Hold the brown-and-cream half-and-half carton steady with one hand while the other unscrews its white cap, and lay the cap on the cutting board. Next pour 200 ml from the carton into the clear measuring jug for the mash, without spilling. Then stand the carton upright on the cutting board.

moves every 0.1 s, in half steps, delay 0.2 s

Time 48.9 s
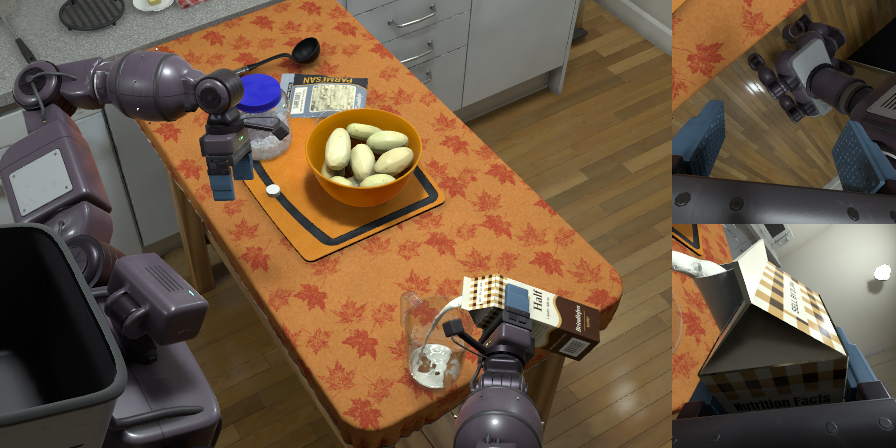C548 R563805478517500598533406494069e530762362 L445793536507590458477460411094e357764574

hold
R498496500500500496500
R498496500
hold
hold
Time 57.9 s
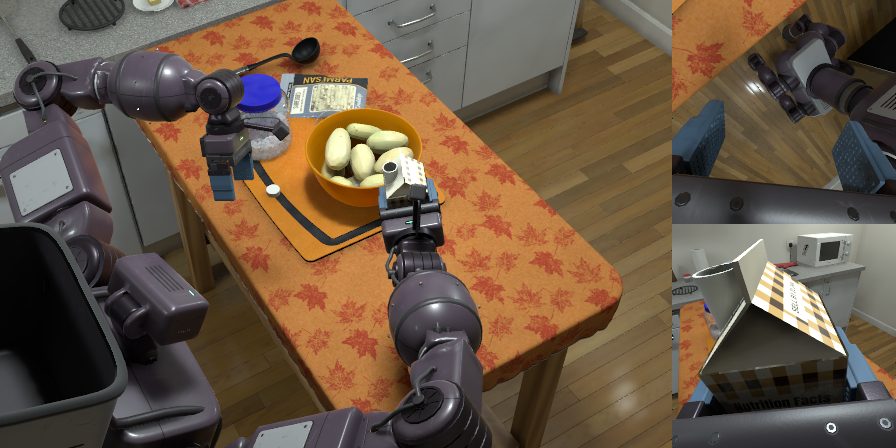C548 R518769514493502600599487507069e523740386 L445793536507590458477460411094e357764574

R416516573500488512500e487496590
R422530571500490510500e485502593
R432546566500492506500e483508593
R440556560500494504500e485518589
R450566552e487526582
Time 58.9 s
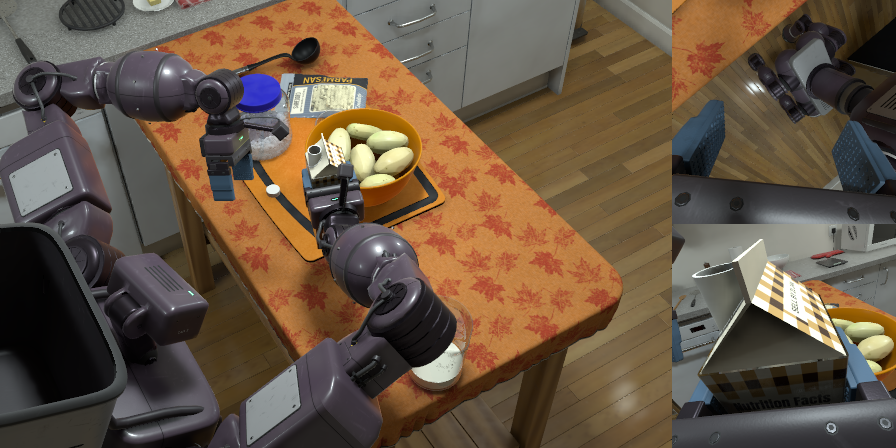C548 R486794546481500598598498519069e517749430 L445793536507590458477460411094e357764574

R469568537e484548561
R481556537e486544548
R491538532e489536536
R495524526e491528526
R497520522e493524522
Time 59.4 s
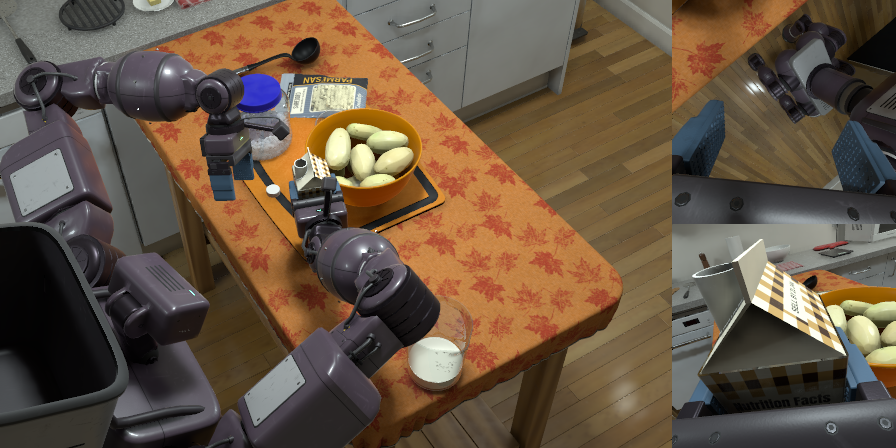C548 R479810556481500598598498519069e513760444 L445793536507590458477460411094e357764574

R501520524e493524520
R501520522e493524518
R501514518e494520514
Re496510510
R500502502
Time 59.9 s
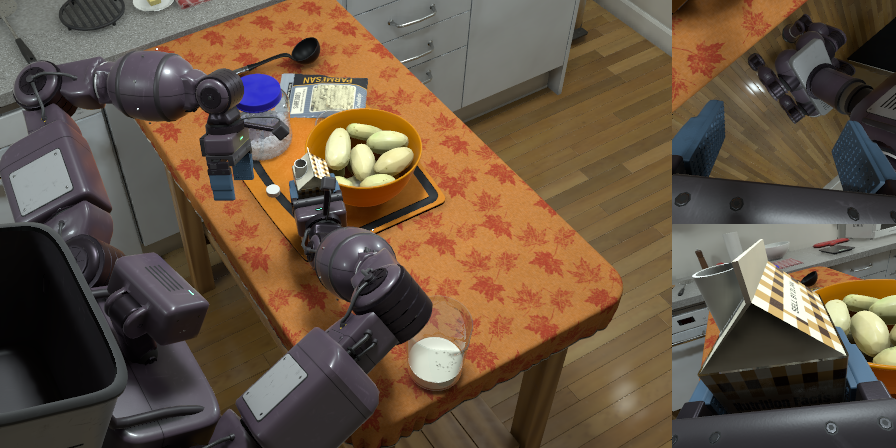C548 R479815562481500598598498519069e512766448 L445792536507590458477460411094e357763573

hold
hold
hold
R500502500500500502525
hold
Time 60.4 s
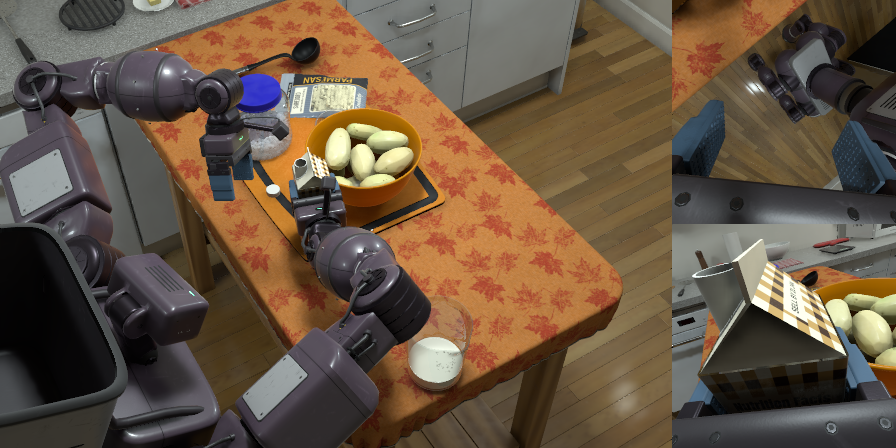C548 R479815562481500598598499519069e512767449 L444793536507590458477460411094e357764574

hold
hold
hold
hold
R500498494
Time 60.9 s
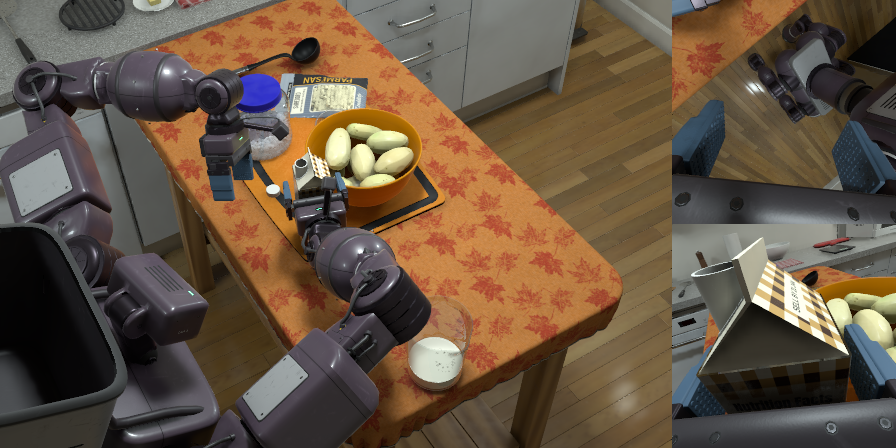C548 R479816562481500598598500519094e512768449 L445793536507590458477460411094e357764574

R503498482
R509496462e511480478
R512496442
R514488426
R515480417e530464439
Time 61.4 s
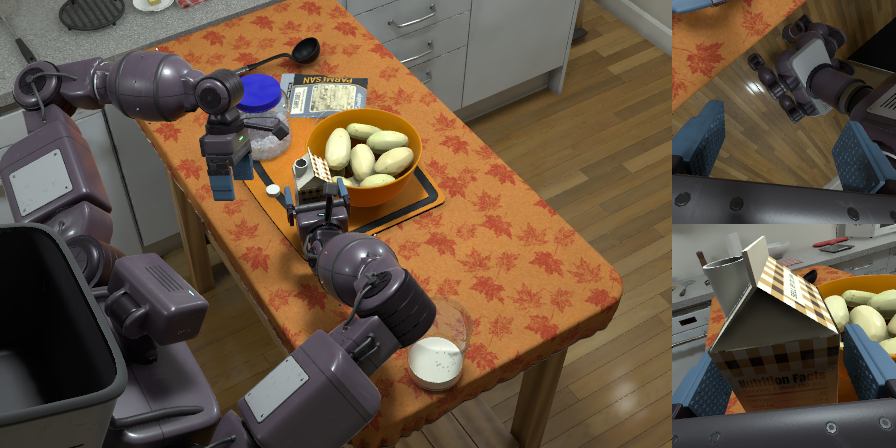C548 R481815555481500598598500519094e514764444 L445793536507590458477460411094e357764574

R517468419e526456433
R514458424e522454431
R510458438e516460439
R509470456e511472456
R505484478e503482476
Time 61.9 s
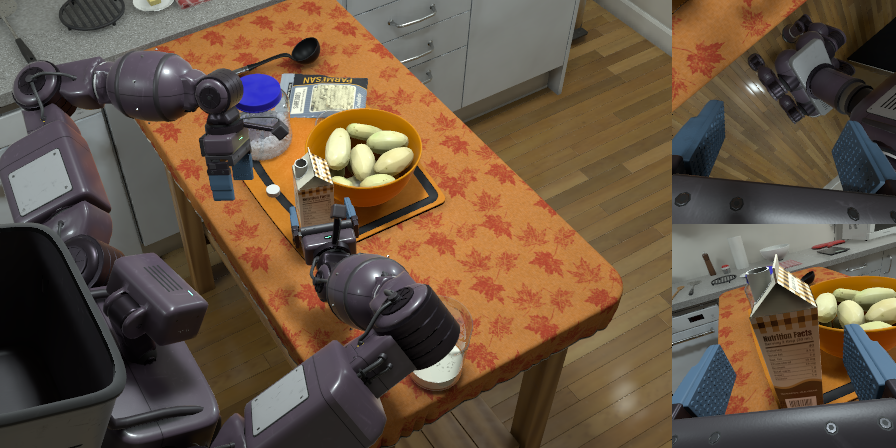C548 R484807535481500598598500519094e521754428 L444793536507590458477460411094e357764574

R502492492e502494490
hold
hold
hold
hold
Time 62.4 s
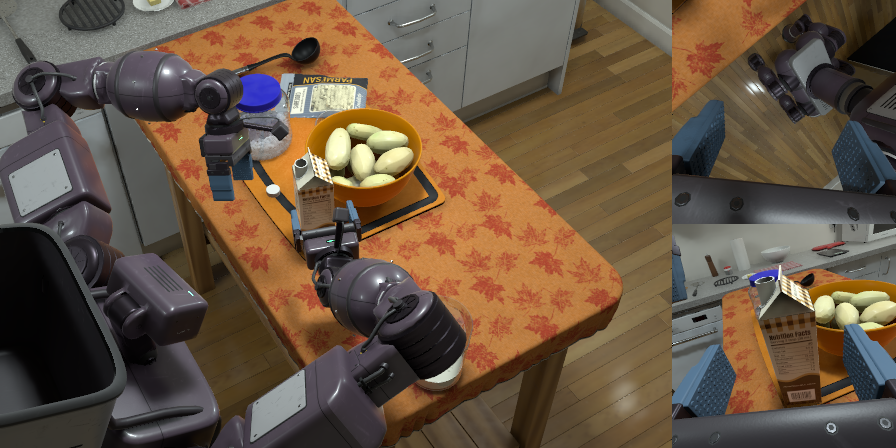C548 R485805532481500598598500519094e521752425 L445793536507590458477460411094e357764574

hold
hold
hold
hold
hold
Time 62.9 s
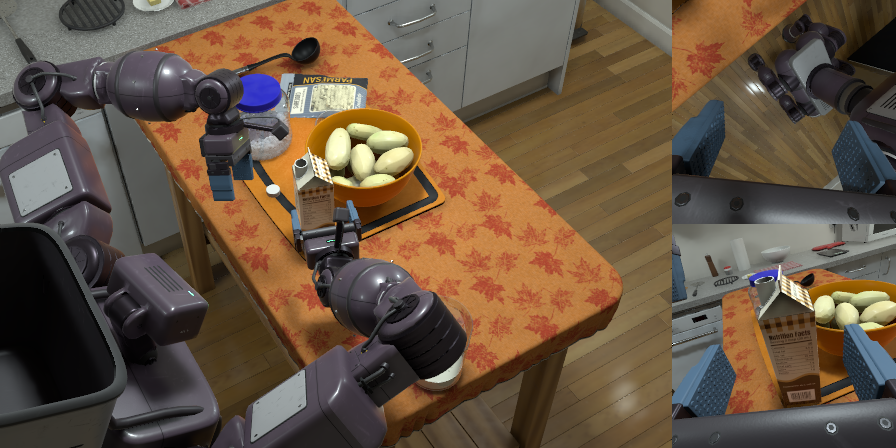C548 R485805533481500598598500519094e521752425 L445793536507590458477460411094e357764574

hold
hold
hold
hold
hold
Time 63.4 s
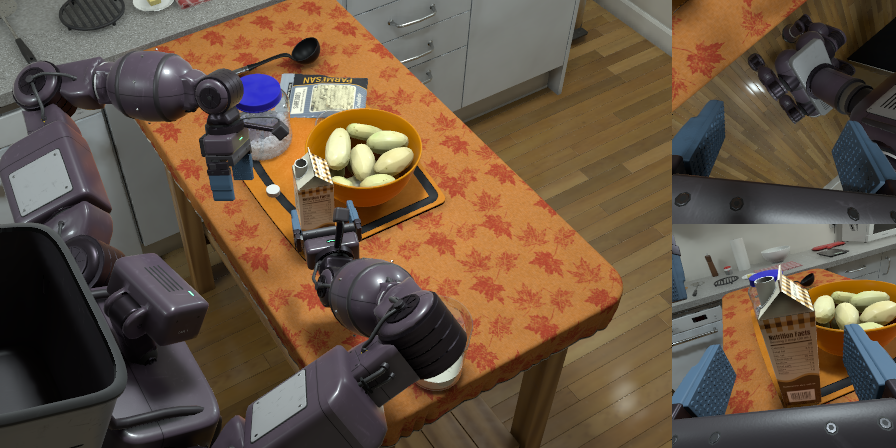C548 R485805533481500598598500519094e521752425 L445793536507590458477460411094e357764574

hold
hold
hold
hold
hold
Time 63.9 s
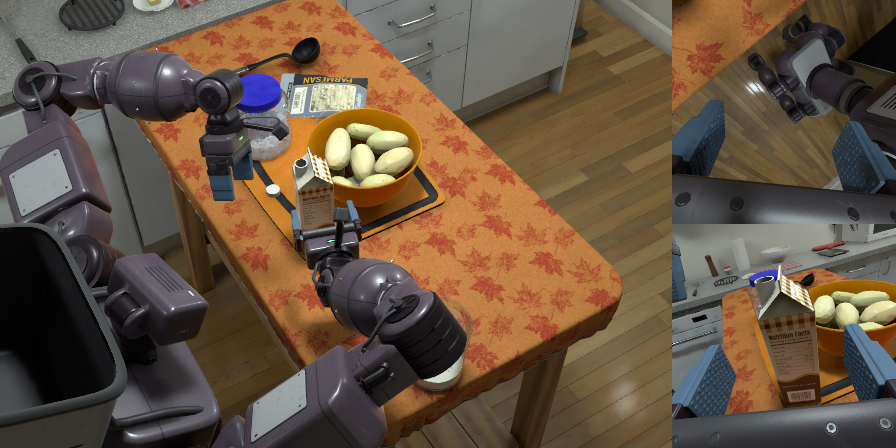C548 R485805533481500598598500519094e521752425 L445793536507590458477460411094e357764574

done
